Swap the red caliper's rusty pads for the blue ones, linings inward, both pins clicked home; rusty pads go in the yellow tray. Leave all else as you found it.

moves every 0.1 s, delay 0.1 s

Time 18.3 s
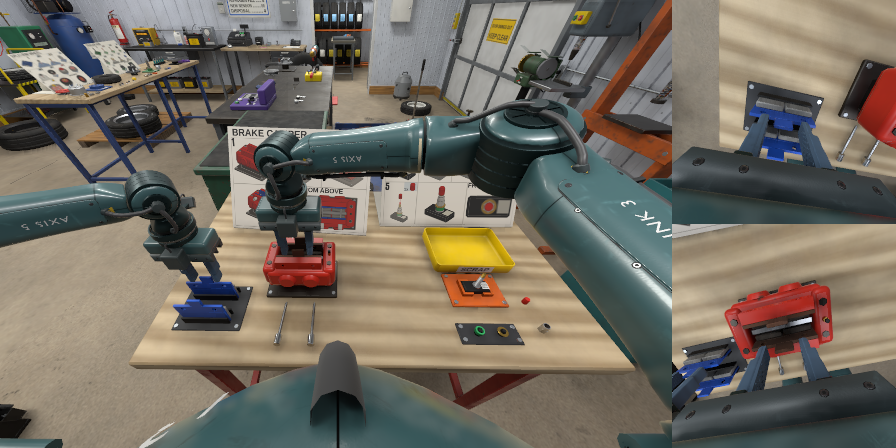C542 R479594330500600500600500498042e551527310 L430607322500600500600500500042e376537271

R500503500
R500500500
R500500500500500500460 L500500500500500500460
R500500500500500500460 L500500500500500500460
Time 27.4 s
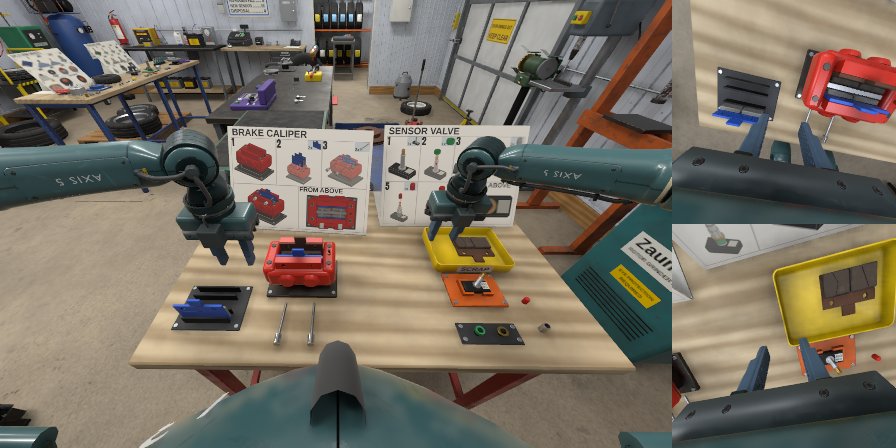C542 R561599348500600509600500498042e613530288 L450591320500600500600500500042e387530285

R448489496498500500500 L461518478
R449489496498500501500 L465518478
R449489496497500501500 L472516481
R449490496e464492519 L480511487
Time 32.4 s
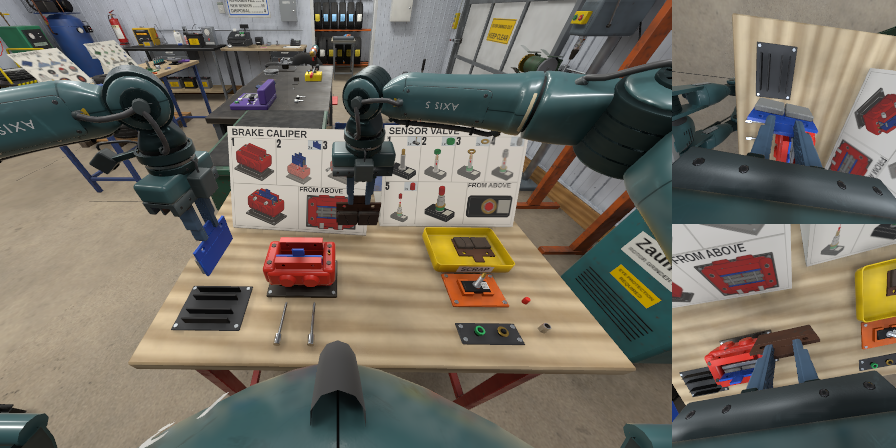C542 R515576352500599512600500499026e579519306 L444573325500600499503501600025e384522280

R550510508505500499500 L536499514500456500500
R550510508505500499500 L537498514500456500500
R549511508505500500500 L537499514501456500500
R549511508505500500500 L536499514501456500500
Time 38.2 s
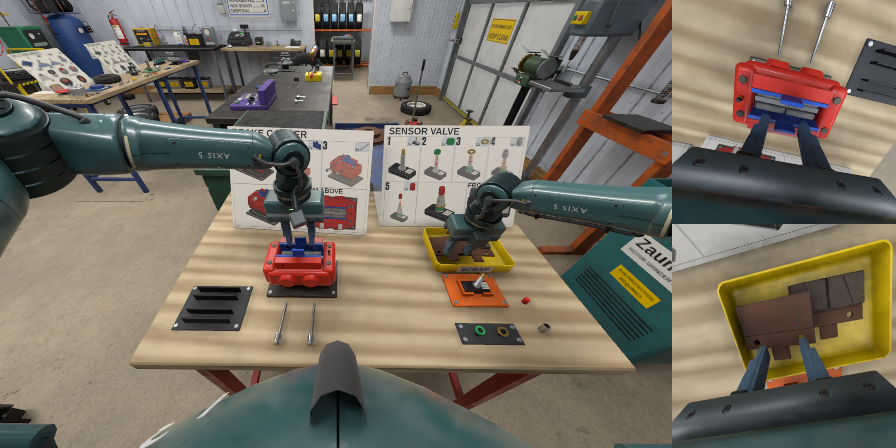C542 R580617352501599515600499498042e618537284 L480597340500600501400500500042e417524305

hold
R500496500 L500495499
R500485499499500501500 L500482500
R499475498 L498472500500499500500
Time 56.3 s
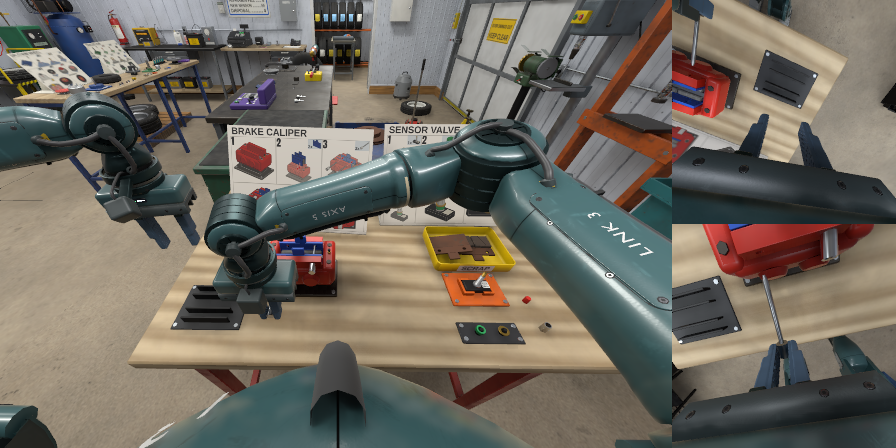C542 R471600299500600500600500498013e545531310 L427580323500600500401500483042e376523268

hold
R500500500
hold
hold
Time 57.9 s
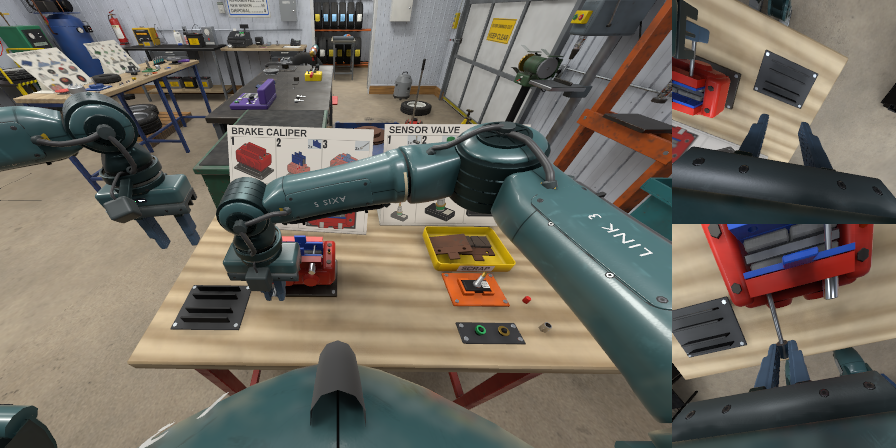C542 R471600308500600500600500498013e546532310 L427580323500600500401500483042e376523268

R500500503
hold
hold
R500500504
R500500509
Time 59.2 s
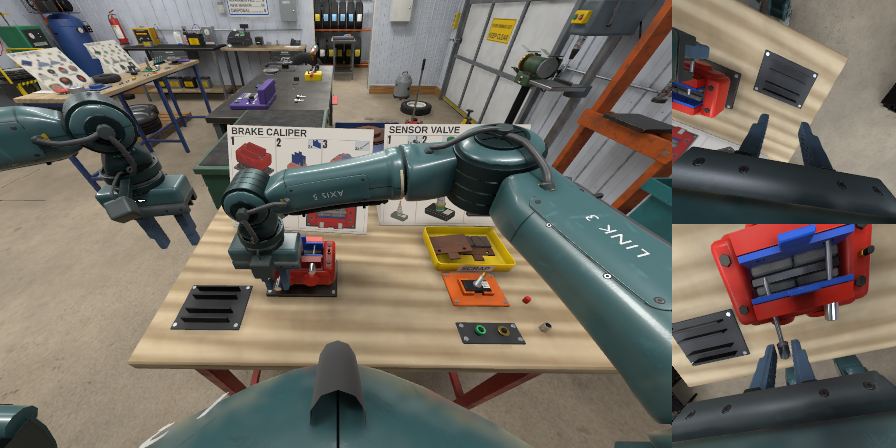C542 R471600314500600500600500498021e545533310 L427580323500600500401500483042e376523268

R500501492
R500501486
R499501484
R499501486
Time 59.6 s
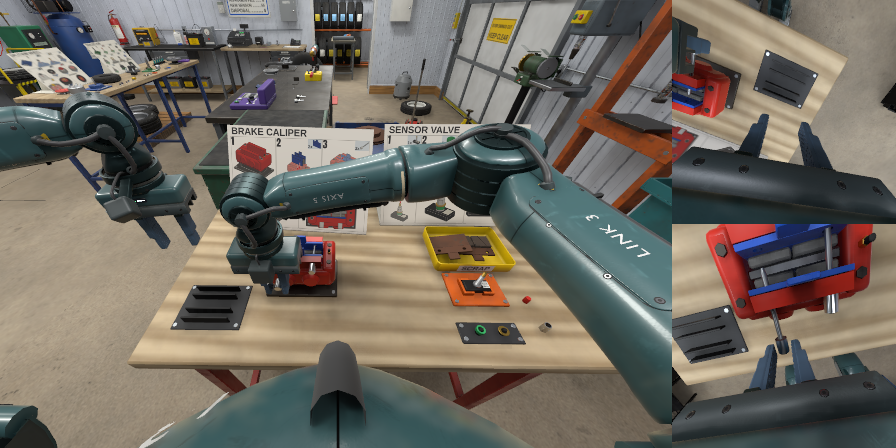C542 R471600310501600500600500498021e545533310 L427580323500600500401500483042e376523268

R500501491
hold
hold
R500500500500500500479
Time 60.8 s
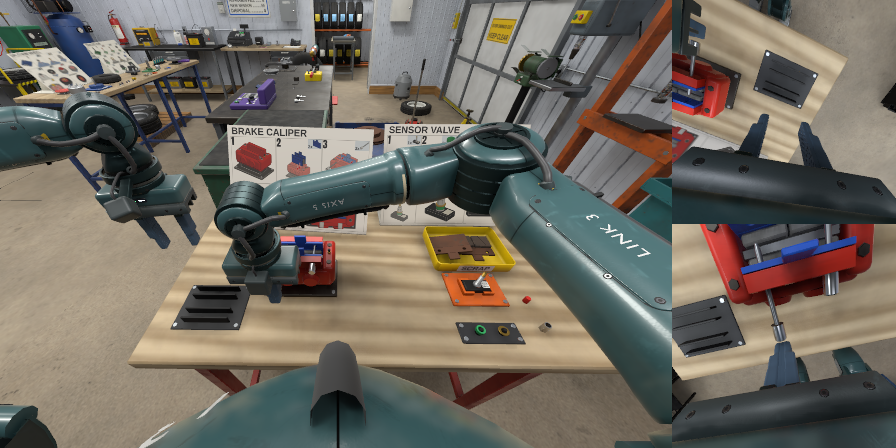C542 R471601307500600500600500498000e545533310 L427580323500600500401500483042e376523268

R500500512
R501500514
R501501518
R502501521
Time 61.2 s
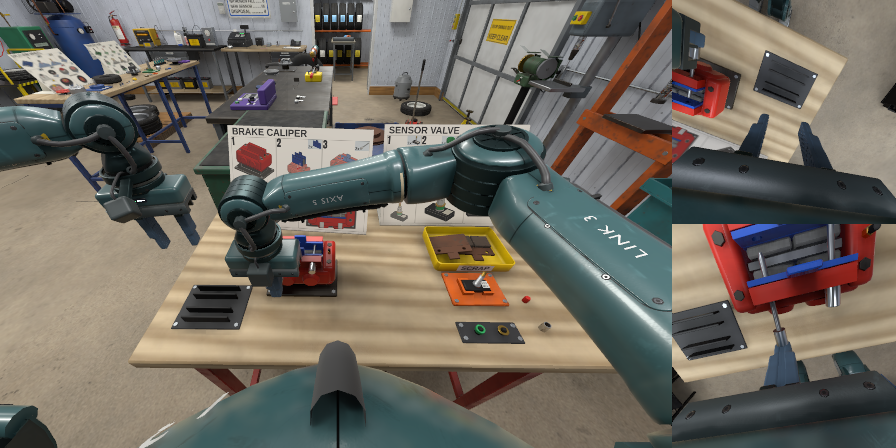C542 R471601311500600499600500499000e545533310 L427579323500600500401500483042e376523269

R502501521
R502500520
R501500520
R501501519
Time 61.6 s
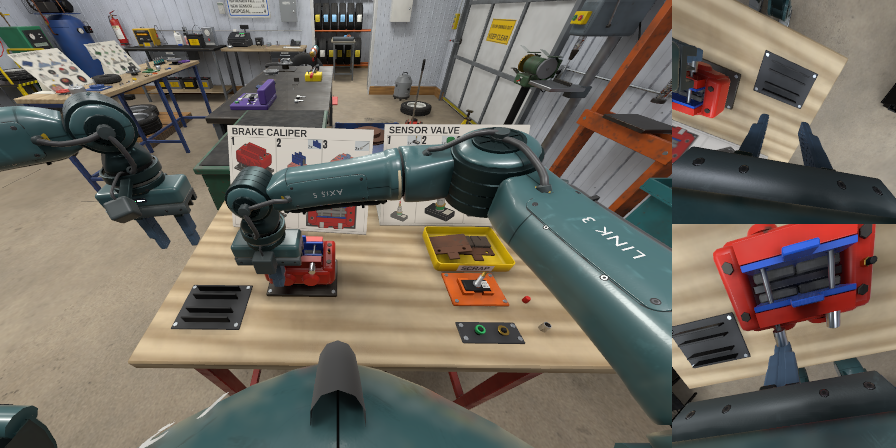C542 R471601317500600499600500499000e545534310 L427579323500600500401500483042e376523269

R501501515
hold
hold
hold
R502500500
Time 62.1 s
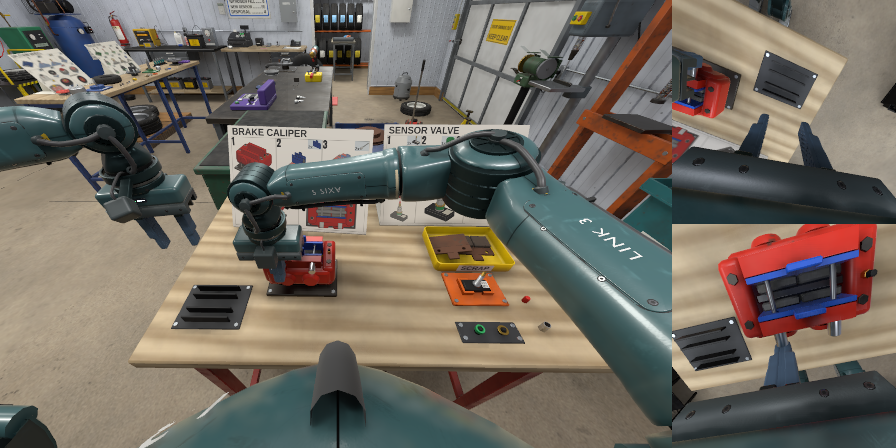C542 R471601319500600498600500499000e545534310 L427579323500600500401500483042e376523269

R503497490502501500540
R508490481501500500540
R514480477500500500540
R520472480500500500540
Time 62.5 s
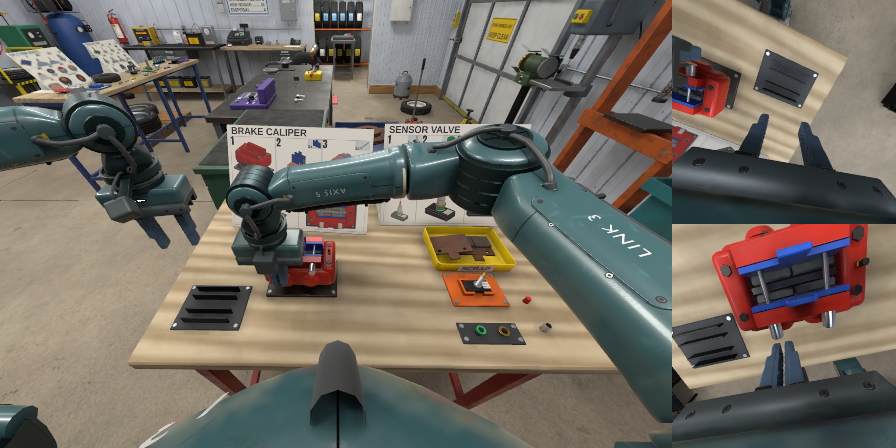C542 R473599314500600500600500498009e547532310 L427580323500600500401500483042e376523268

R523468484500500500540
R524467485500500500540
R524469485500500500534e525479497
R520474488e521483497
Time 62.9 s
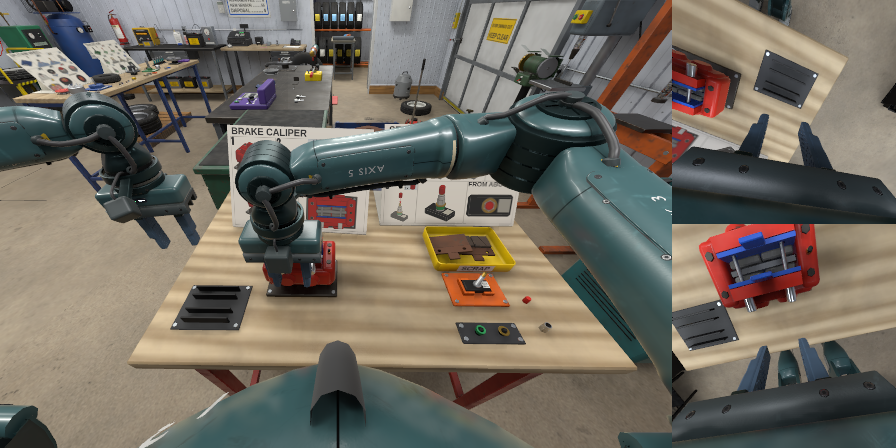C542 R482586306500600500600500498045e557524310 L427580323500600500401500483042e376523268

R514481491e514488497
R507491495
hold
hold
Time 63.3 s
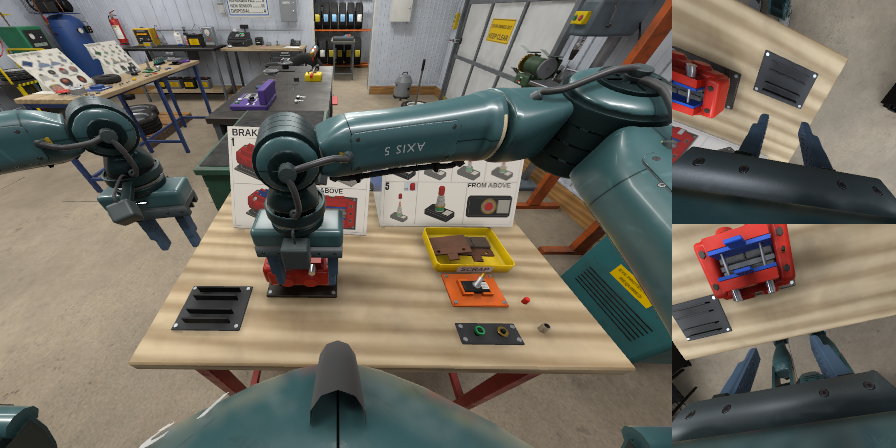C542 R488579303500600501600500498070e564520309 L427581323500600500401500483042e376523268

hold
R500500500
hold
hold
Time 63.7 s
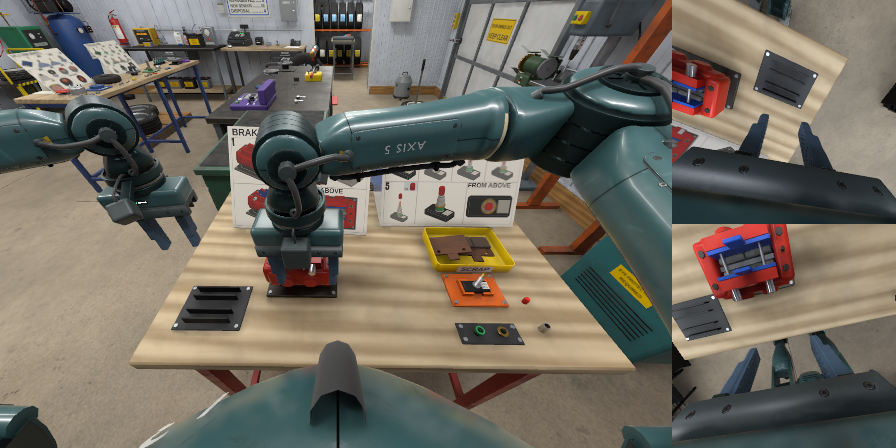C542 R489578302500600500600500498070e564520309 L427580323500600500401500483042e376523268

hold
hold
hold
hold
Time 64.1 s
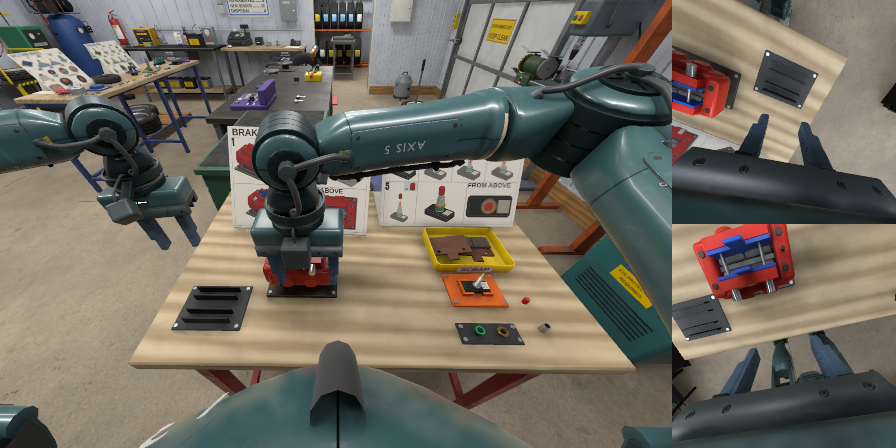C542 R489578302500600500600500498070e564520309 L427580323500600500401500483042e376523268

done
